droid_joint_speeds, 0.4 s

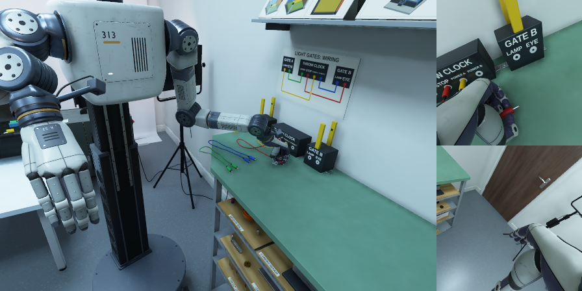R joints 40 65 -42 136 -135 84 -122, 456 -252 261, 0 0 -100, 100 0 0, 96, tips 15 -12 123, 21 106 124, 4 106 125, -13 107 122, -28 104 102. L joints -17 13 30 103 -6 -63 67, 363 544 -4, 26 -4 -96, -16 -99 0, 3, tips 17 -33 106, 18 -58 108, 6 -43 74, -10 -40 66, -21 -39 59. Torso joints 843. Base. Camera 860 -307 546, -65 61 -45, 67 74 5

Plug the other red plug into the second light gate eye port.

[0.00, 0.00, 0.00, 0.00, 0.00, 0.00, 0.00, 0.00, 0.000, 0.000, 0.000, 0.000, 0.000, 0.000, 0.000, 0.000, 0.000, 0.000, 0.000, 0.000, 0.000, 0.000, 0.000, 0.00, 0.00, 0.00, 0.00, 0.00, 0.00, 0.00, 1.00, 0.003, -0.011, -0.003, 0.003, 0.011, -0.001, 0.000, 0.001, -0.013, 0.000, 0.000, -0.012, 0.003, -0.003, -0.009, 0.000, 0.000, 0.000, 0.000]
